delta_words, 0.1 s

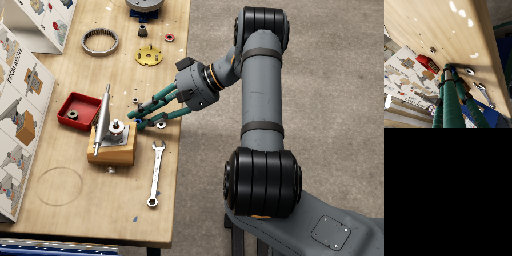R -77 1052 882, -81 58 -10, 57 82 8, 23. Camera 1076, 4 77 63, 100 -5 0

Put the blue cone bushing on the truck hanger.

R up 6 tipaway 0 close 3
